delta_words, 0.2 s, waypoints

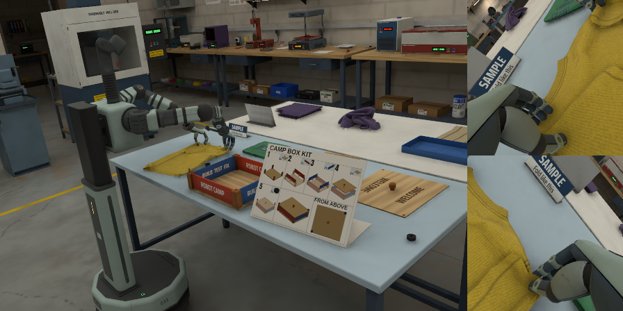R -114 783 2288, -13 99 1, 63 8 78, 0, tips 13 30 105, 17 43 106, 2 42 106, -10 38 102. L -279 797 2456, 2 99 -11, -96 -1 -27, 31, tips 13 -17 105, 18 -61 106, 3 -61 105, -11 -62 102. Base. Camera 1613, -3 34 94, 99 10 0

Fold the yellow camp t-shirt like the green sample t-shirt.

R right 2 down 2 away 2 close 1t503525490i499484493m502494497r500500500 L right 0 open 1t500500500i500500500m500500500r500500500
